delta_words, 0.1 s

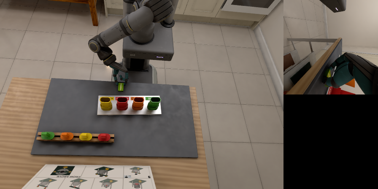R -28 762 429, 2 75 -66, 100 -1 1, 13, tips 12 21 104, 13 56 105, 6 37 60. Base. Camera 782, 9 90 44, 100 -10 0

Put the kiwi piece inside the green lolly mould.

R right 2 up 18 near 2 tipaway 1 ccw 2 tipleft 2 close 13t501503499i501497499m500500501 B500500500
